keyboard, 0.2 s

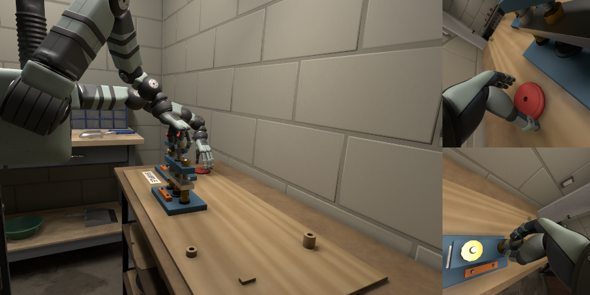R -121 173 825, 0 100 0, 96 0 -29, 25, tips 12 20 104, 20 58 105, 5 57 105, -9 36 47. L -69 311 1165, 0 100 0, -47 0 88, 81, tips 13 13 102, 17 -92 103, 4 -92 104, -11 -93 101. Base. Camera 353, 1 19 98, 100 -6 0

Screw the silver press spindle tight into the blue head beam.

R> s1 z5 thumb 0 -1 0 index 0 2 0 middle 0 2 0
